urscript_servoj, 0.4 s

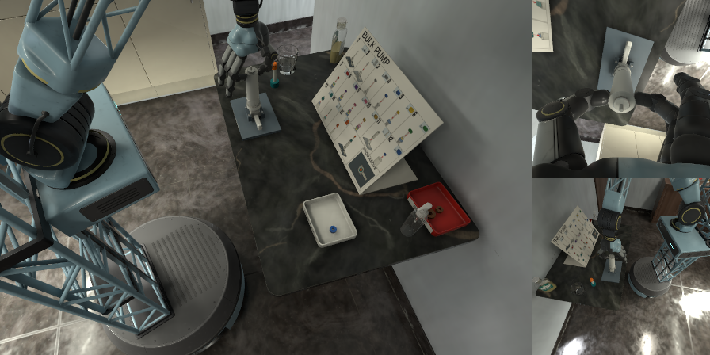R joints 29 41 57 123 -51 45 -114, 573 148 926, 0 1 -100, -100 8 1, 35, tips 0 -30 157, 30 94 176, 0 29 160, -30 95 176. Torso joints 512. Camera 202 -561 1551, 27 48 -83, 84 -54 -4
servoj([0.5123, 0.7217, 0.9886, 2.1404, -0.8916, 0.7781, -1.9929])
rq_move(196)
set_thumb([0.000, -0.030, 0.157])
set_index([0.030, 0.094, 0.176])
set_middle([0.000, 0.029, 0.160])
set_ring([-0.030, 0.095, 0.176])
set_torso([0.512])

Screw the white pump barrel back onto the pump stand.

servoj([0.3780, 0.6238, 0.8052, 2.1400, -0.7336, 0.6774, -1.3459])
rq_move(222)
set_thumb([0.000, -0.021, 0.153])
set_index([0.030, 0.095, 0.175])
set_middle([0.000, 0.013, 0.154])
